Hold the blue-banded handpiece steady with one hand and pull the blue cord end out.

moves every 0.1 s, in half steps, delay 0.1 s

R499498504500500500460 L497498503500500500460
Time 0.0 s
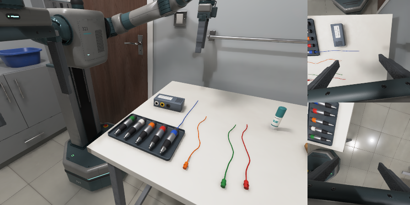C528 R439538319500600500463500407128e356467339 L553528434500600500537500593128e518478511

R511502508500494497460 L491504492499494501460
R531508516500484494460 L483512472496484501460
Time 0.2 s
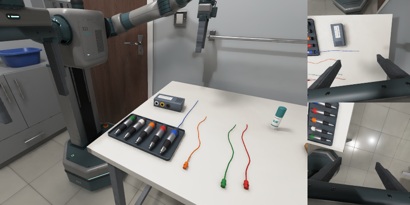C528 R439538319500600500463500407095e356467339 L553528434500600500537500593101e518478511

R556514526500472492460 L472522448493472504460
R577522536500460489462 L462532427492462506460
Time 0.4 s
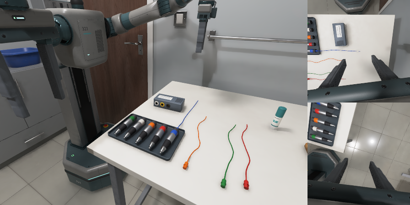C528 R442539320502600500467501406055e357467339 L551529432500600499533501594067e518479510

R593526542501454487500 L456538416490456507475
R600530546501450484500 L452542409490452507500
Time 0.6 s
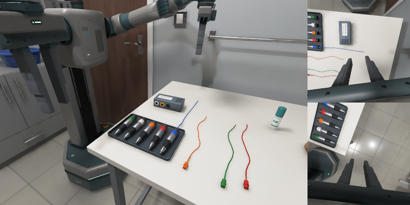C528 R448541323504600500477501403032e360466339 L549532426498600497523503597029e517480506

R601532548503450483500 L453542407489450506500
R601532548501448482500 L453544407489450506500
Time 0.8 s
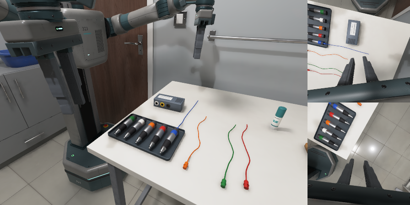C528 R456544326507600502491502400032e365465338 L545535418497600494510506599027e516482502

R601532548501448482500 L453546407489450506500
R601532548501448482500 L453548407489450506500
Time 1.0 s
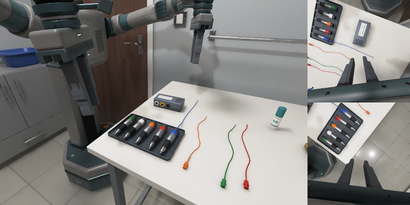C528 R464546329511599503505503400032e371465338 L542539411496600491496509600027e514484497

R600534549503448483500 L453550410489450506500
R598538548503448483500 L455552409487450507500
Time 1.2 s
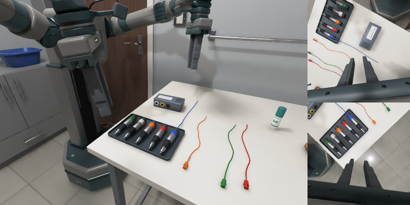C528 R472549333515599506519503402032e376466338 L538543404496599488482511598027e512487493

R598540548503448483500 L455552412487450507500
R597540547501448482500 L456556413487452507500
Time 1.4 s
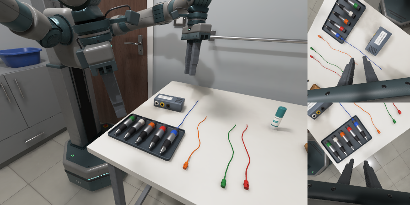C528 R479552336518598509532503405032e383466337 L535547396496599484469514594027e510489488

R596542548501448482500 L458558414489452506500
R594544547501450482500 L459562416489450506500
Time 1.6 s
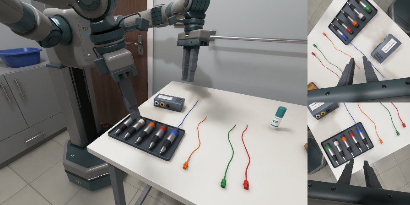C528 R487556340520597512545501411032e389468337 L531551389496598481457516589027e508492484

R593550545501450482500 L461568420489450506500
R590554545501450482500 L462570424489450506500
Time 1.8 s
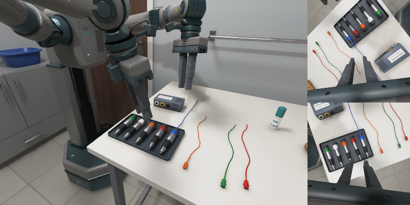C528 R494559343523596515557499418032e395470337 L528556382497598478445517582027e505495480

R586560544501448482500e584550506 L465578430489450506500
R580566541503448483500e585550510 L469584437489450506500
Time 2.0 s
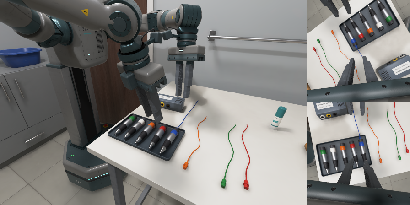C528 R502564346524595519568497427032e402474337 L525562376499597475434518573027e502499476

R564570534503452483500e574554507 L477586452489454506500
R547570526501458484500e559554505 L484580468489460506500
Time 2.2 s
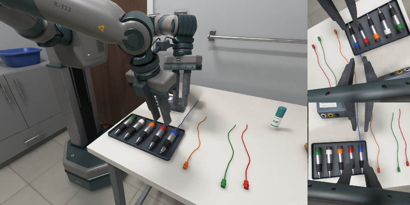C528 R508569349525594523577495437032e408477338 L523569371501596473424518563027e500503473

R529556517501468487500e540544502 L491560483492470503500
R513532510e523532500 L493534493
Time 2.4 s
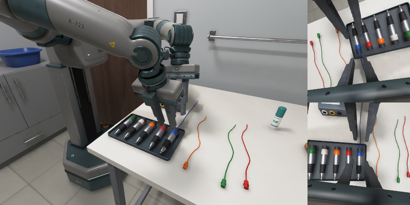C528 R512575351526593527584492446032e413481338 L522576368502595470418519554027e499507472

Re511516500
R499502504
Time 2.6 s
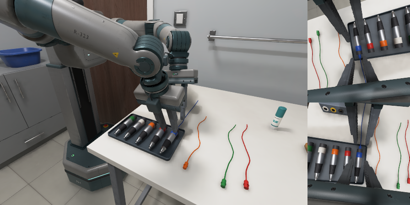C528 R513578352526592528586490451032e415483338 L522579367503595469415519549027e499509472

hold
hold
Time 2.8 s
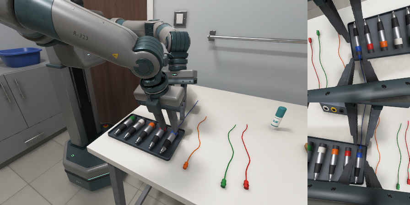C528 R513578352527592528587490451032e415484338 L521579367504595469415519549027e499509472

hold
hold
hold
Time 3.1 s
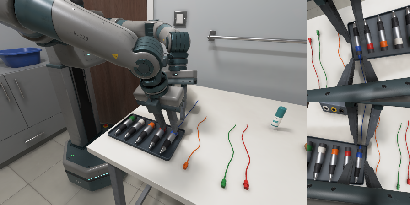C528 R513578352527592528587490451032e415484338 L522579367504595469415519549027e499509472

R499494504 L496496507
R497494506
hold
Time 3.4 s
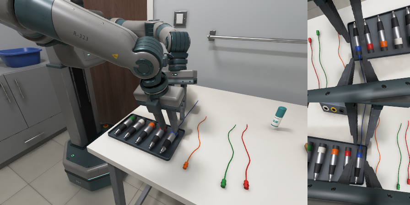C528 R513578352527592528587490451032e415484338 L521579368504595469415519549027e499509472

hold
L499496504
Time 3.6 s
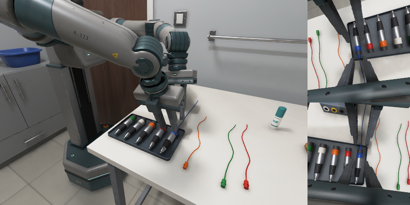C528 R513578352527592528587490451032e415484338 L521579368504595469415519549027e500509472

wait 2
R503520497e518506507
R504544493e534504514
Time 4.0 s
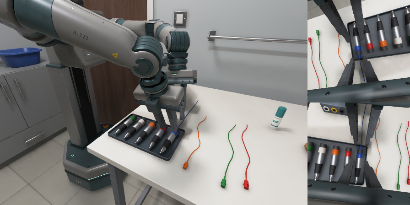C528 R513578352527592528587490451032e415483338 L521579368504595469415519549027e500509472

R506558494e546504519
R504556496e546498522
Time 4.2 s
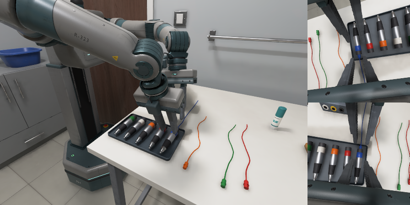C528 R513580352527592528587490451032e417484339 L521579368504595469415519549027e500509472

R503542497e536500518
R501528499497500500500e530500515
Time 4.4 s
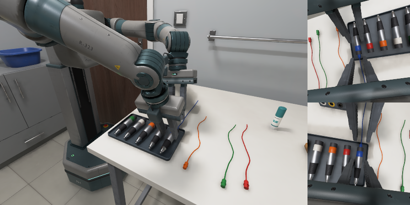C528 R514586351527592529587490451032e420483341 L522579368504595469415519549027e500509472

Re521502510
hold
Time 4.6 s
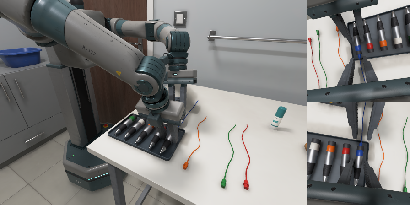C528 R514589351527592528587490451032e422483342 L522579368504595469415519549027e500509472

hold
R497498503500500500468
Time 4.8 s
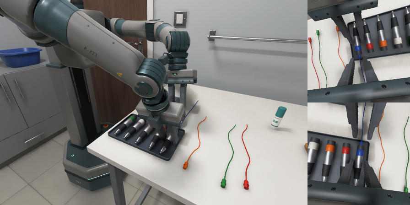C528 R514589351527592528587490451032e423482342 L521579368504595469415519549027e500509472

hold
hold
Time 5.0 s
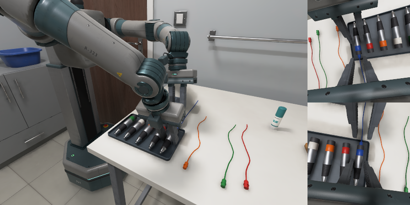C528 R514589351527592528587490451023e423482342 L521579368504595469415519549027e500509472

hold
R500494503
R500482503
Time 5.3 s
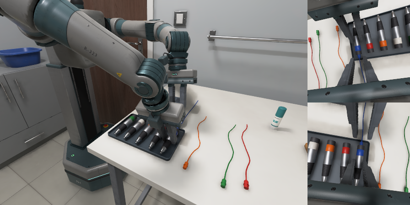C528 R514590351527592528587490451023e423482342 L521579368504595469415519549027e500509472

R500470503
R500470503
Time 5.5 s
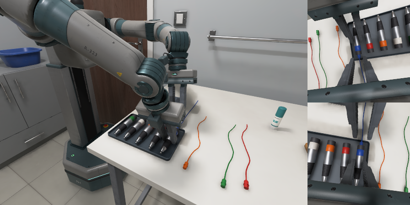C528 R514589351527592528587490451023e423482342 L522579368504595469415519549027e500509472

R499478504
R497488503
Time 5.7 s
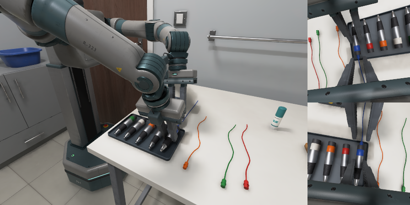C528 R514586351527592528587490451023e422481342 L521579368504595469415519549027e500509472

hold
hold
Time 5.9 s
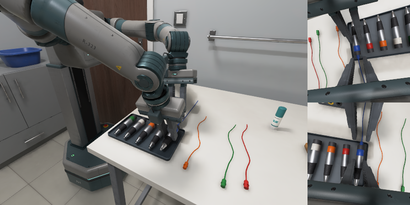C528 R514586351527592528587490451023e422480342 L522579368504595469415519549027e500509472

hold
L500516497499498501500
L501534493
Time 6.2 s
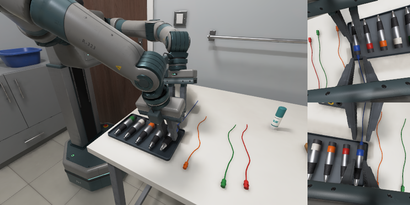C528 R514586351527592528587490451023e422480342 L522579368504595469415519549027e500509472

L503544491
L504540493
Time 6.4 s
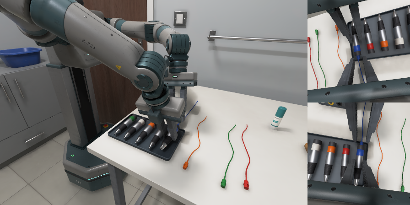C528 R514586351527592528587490451023e422480342 L522582367503595469414519548027e499510472

L503528497
L500520500
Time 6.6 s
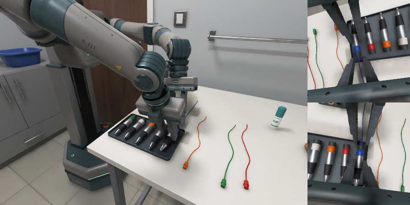C528 R514586351527592528587490451023e422480342 L522585366503595469414519548027e497513470

hold
hold
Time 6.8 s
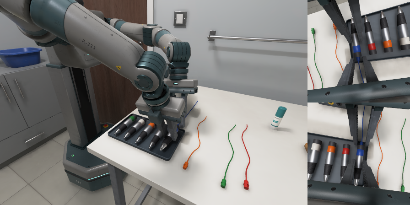C528 R514586351527592528587490451023e422480342 L522587366503595469414519548027e496514469

hold
L499498504500500500473
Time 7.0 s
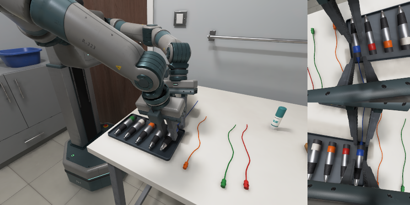C528 R514586351527592528587490451023e422480342 L522587366503595468414519548027e496515469

hold
hold
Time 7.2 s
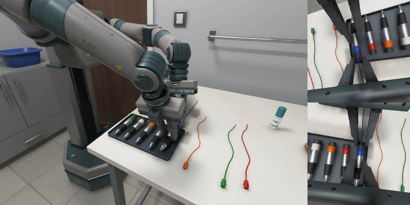C528 R514586351527592528587490451023e422480342 L523587366503595469414519548011e496515469

hold
hold
hold
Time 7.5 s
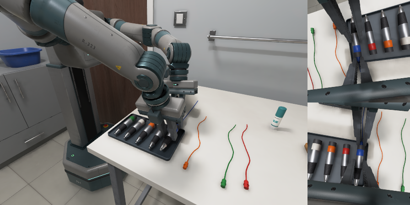C528 R514586351527592528587490451023e422480342 L523587366503595469414519548009e496515469

hold
L502496510
L506496517
L509496522
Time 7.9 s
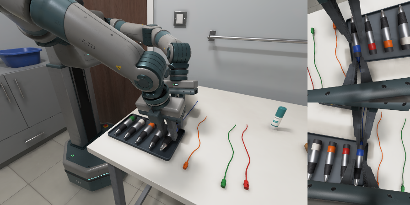C528 R514586351527592528587490451023e422480342 L523587366503595469414519548009e496515469

L512498528
L518498536
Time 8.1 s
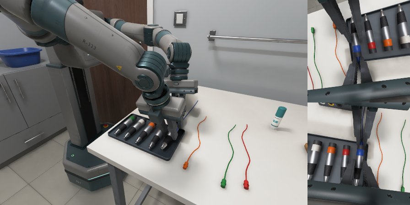C528 R514586352527592529587490452023e422480342 L523587367503595468414519548009e497515470

L521498545503498497500
R494504492 L524500556513498493500
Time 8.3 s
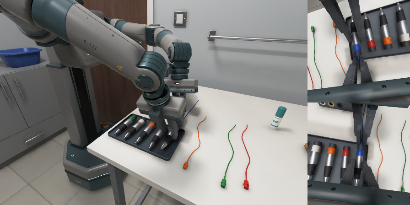C528 R514586352527592529587490452023e422481342 L524587369503595468414519548009e499515472

R497508500 L516500555521496490500
R497514503 L509510551530496490500
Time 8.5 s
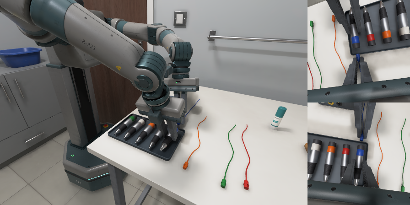C528 R514586351527592528587490451023e422480342 L526587373505595470414519548009e502514476

R499516501 L506520542532494487500
R499514501 L505524532531494488500
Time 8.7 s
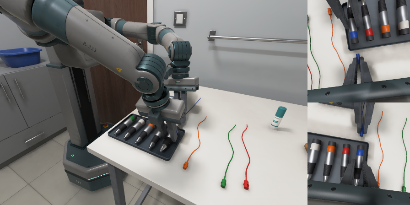C528 R514587351527592528587490451023e422481342 L527588377508597478414518548009e502512475

R500510503 L503522523525496488500
L500514514
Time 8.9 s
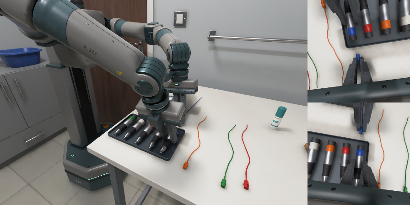C528 R514589351527592528587490451023e423482342 L528591379511598487414516548009e498513471

hold
hold
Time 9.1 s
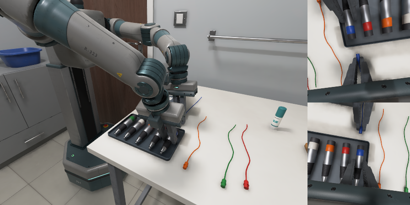C528 R514589351527592528587490451023e423483342 L528592379513599491414516549009e494514467

L497498506501500499500
hold
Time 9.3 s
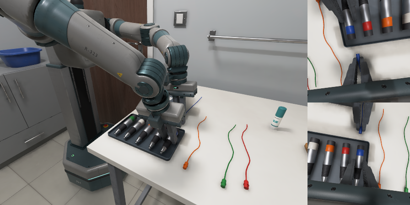C528 R514590351527592528587490451023e423483342 L528592380514599492414516549009e494514467

hold
R499498501500500500510 L499498504500500500511
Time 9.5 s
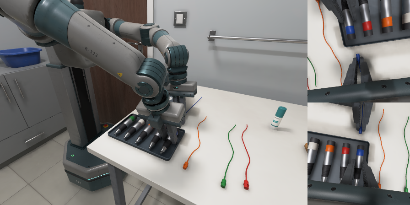C528 R514590351527592528587490451023e423483342 L528592380514599492414516549009e493514466

R499498501500500500509
hold
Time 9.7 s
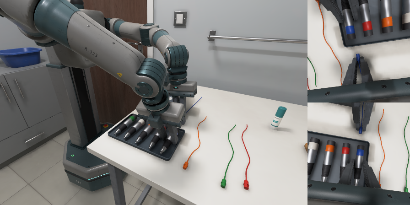C528 R514590351527592528587490451033e423483342 L528592380514599492414516549020e493514466

hold
R497494503 L496496504
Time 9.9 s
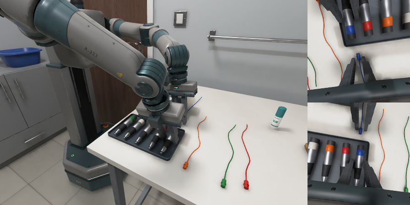C528 R514590351527592528587490451032e423483342 L528592380514599492414516549020e493514466

R496470504 L492472506
R492440506499500499508 L487444510500498500520
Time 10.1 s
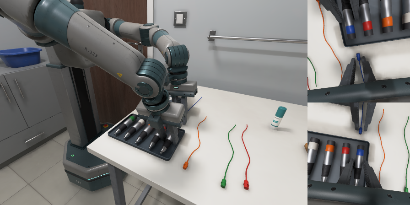C528 R514589351527592528587490451032e423483342 L528592380514599492414516549020e493514466

R482404505e470444505 L483406520
R470382505500500500523 L478382531500500500531
